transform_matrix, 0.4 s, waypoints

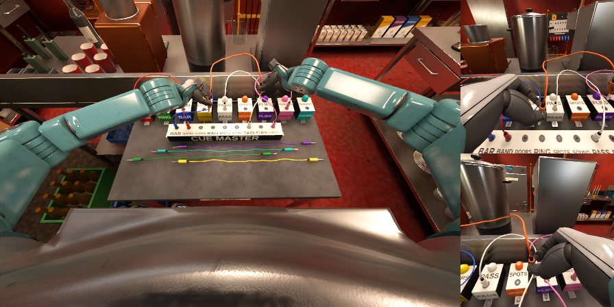R 598 -125 208, 24 56 -79, 92 -40 0, 2, tips 15 35 124, 16 58 126, 7 45 63. L 528 82 203, 22 -57 -79, -93 -36 0, 2, tips 15 -35 124, 16 -60 125, 7 -45 63. Base. Head 0 62. Camera 93 0 610, 47 0 -88, 0 -100 0
right matrix: 0.318 0.916 0.245 0.598 0.727 -0.401 0.557 -0.125 0.608 0.001 -0.794 0.208; gripper: 0.002; thumb: 0.015 0.035 0.124; index: 0.016 0.058 0.126; middle: 0.007 0.045 0.063
left matrix: 0.283 -0.934 0.217 0.528 -0.739 -0.357 -0.571 0.082 0.611 0.001 -0.791 0.203; gripper: 0.002; thumb: 0.015 -0.035 0.124; index: 0.016 -0.060 0.125; middle: 0.007 -0.045 0.063
base: 0.000 0.000 0.000
head: -0.001 1.084

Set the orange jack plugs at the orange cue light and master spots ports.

right matrix: 0.293 0.913 0.283 0.610 0.658 -0.407 0.633 -0.101 0.694 0.001 -0.720 0.152; gripper: 0.000; thumb: 0.017 0.046 0.121; index: 0.018 0.047 0.123
left matrix: 0.254 -0.934 0.251 0.520 -0.672 -0.357 -0.649 0.055 0.696 -0.004 -0.718 0.133; gripper: 0.000; thumb: 0.015 -0.038 0.123; index: 0.016 -0.057 0.124; middle: 0.007 -0.044 0.065
head: -0.001 1.081
